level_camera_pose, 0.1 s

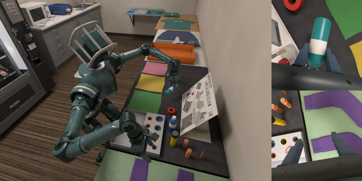R 52 638 334, 42 90 -9, -23 1 -97, 68. L 283 757 926, -3 97 -25, -54 20 82, 35. Base. Camera 863, -1 64 77, 100 2 0
R513659334542590491477501403068 L571689481497597475446520582035 B500500500

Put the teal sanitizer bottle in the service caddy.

L568688479505597477453523585030
